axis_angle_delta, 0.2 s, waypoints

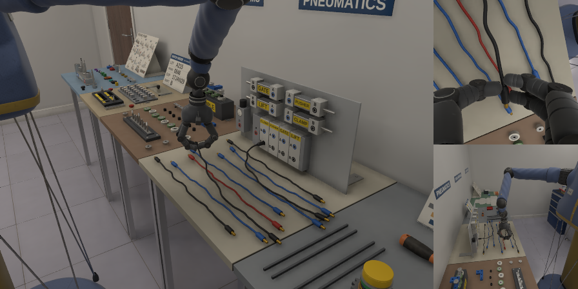R 626 -228 79, -4 8 -100, -83 54 8, 5, tips 0 -17 158, 15 6 160, -15 15 160. Base. Camera 41 -1212 639, 51 74 -43, 82 -58 -3

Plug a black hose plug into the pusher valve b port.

position: 1.8 -2.6 0.9; rotation: 0.07 0.16 -0.98 9.1; gripper: 0.0; thumb: 0.0 0.4 -0.2; index: 0.0 -0.3 -0.2; middle: 0.0 -0.5 -0.2
base: 0.0 0.0 0.0
